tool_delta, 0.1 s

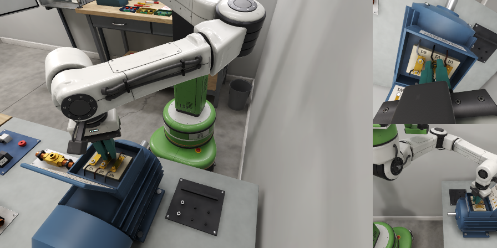R -196 404 295, 0 100 -1, 97 0 26, 10. Base. Camera 664, 0 71 70, 100 0 0

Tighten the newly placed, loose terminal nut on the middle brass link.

R500500500500501500515 B500500500
